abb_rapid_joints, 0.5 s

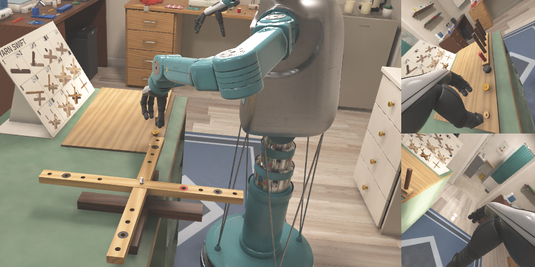R joints 46 124 -49 138 80 -34 37, 348 -419 1016, 0 0 -100, 100 0 0, 96, tips 15 -12 123, 21 106 124, 4 106 125. L joints 87 83 -99 130 73 -40 6, 390 264 899, -2 0 -100, -70 71 1, 52, tips 15 -13 125, 24 -80 126, 7 -80 126. Torso joints 287. Base. Camera 75 1348 1436, 14 -88 -46, -98 -19 8
T_ROB_R: MoveAbsJ [45.7,123.9,-49.3,138.3,80.4,-34.0,37.1], vmax, fine, tool0;
T_ROB_R: g_MoveTo 96.0;
T_ROB_R: Set_thumb [15.1,-12.0,123.1];
T_ROB_R: Set_index [21.2,105.7,124.2];
T_ROB_R: Set_middle [4.1,106.3,125.3];
T_ROB_L: MoveAbsJ [86.9,82.5,-98.5,130.5,72.6,-40.0,6.4], vmax, fine, tool0;
T_ROB_L: g_MoveTo 51.9;
T_ROB_L: Set_thumb [15.3,-13.1,124.5];
T_ROB_L: Set_index [23.6,-80.0,125.5];
T_ROB_L: Set_middle [6.9,-79.9,125.5];
Set_torso [287.0];
Set_base [0.0,0.0,0.0];

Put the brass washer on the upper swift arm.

T_ROB_R: MoveAbsJ [45.8,124.1,-49.2,138.3,80.8,-33.8,36.9], vmax, fine, tool0;
T_ROB_R: Set_thumb [15.0,-12.0,123.1];
T_ROB_R: Set_index [21.2,105.6,124.3];
T_ROB_L: MoveAbsJ [81.5,68.9,-100.0,133.6,42.3,-45.6,43.6], vmax, fine, tool0;
T_ROB_L: g_MoveTo 52.6;
T_ROB_L: Set_thumb [15.5,-13.0,124.5];
T_ROB_L: Set_index [23.5,-80.7,125.4];
T_ROB_L: Set_middle [6.9,-79.8,125.5];
Set_torso [286.1];
Set_base [0.0,-0.1,0.0];
